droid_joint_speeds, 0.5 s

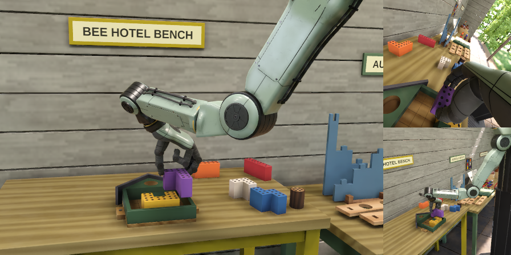R joints 32 24 73 -37 -111 122, 453 -387 129, 7 -17 -98, -93 -36 -1, 61, tips 20 16 149, 31 95 150, 8 96 150, -13 51 68. Torso joints 824. Base. Camera 283 715 460, 11 -98 -18, -99 -11 2

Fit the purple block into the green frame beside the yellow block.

[-0.01, 0.01, -0.13, 0.03, 0.08, 0.09, 0.60, 0.000, 0.000, 0.000, 0.000, 0.000, 0.000, 0.000, 0.000, 0.000, 0.000, 0.000, 0.000, 0.000, 0.000, 0.000, 0.000]
